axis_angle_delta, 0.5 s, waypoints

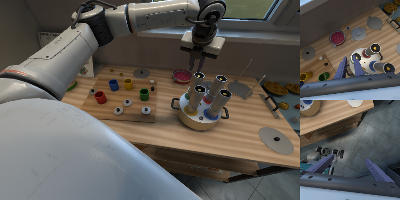R 270 -350 305, 0 0 -100, 0 -100 0, 128. L 620 143 265, 43 3 -90, 6 -100 0, 24. Base. Head 36 49. Camera 133 46 558, 53 39 -75, 59 -81 0

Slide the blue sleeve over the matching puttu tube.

right position: 0.0 0.0 0.0
left position: -6.3 18.5 -2.4; rotation: -0.05 0.43 0.90 3.4; gripper: 7.6
base: 0.0 0.0 0.0
